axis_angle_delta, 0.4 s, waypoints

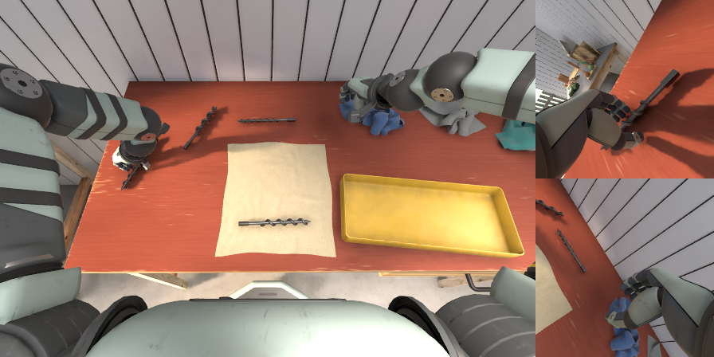R 573 -200 1030, 13 4 -99, 96 26 14, 42, tips 13 12 104, 18 67 105, 3 67 105, -10 67 102. L 506 379 864, 0 0 -100, -30 -95 0, 38, tips 13 -14 104, 18 -64 105, 3 -65 105, -10 -65 102. Base. Head 0 62. Camera 120 0 1514, 47 0 -88, 0 -100 0

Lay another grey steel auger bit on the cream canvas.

right position: 0.0 0.0 0.0; thumb: 0.0 0.0 0.0; index: 0.0 0.0 0.0; middle: 0.0 0.1 0.0; ring: 0.0 0.0 0.0
left position: 0.0 0.0 -0.4; gripper: 3.8; thumb: 0.0 0.0 0.0; index: 0.0 0.1 -0.1; middle: 0.0 0.0 0.0; ring: 0.0 0.0 0.0
base: 0.0 0.0 0.0
head: 0.1 -0.1
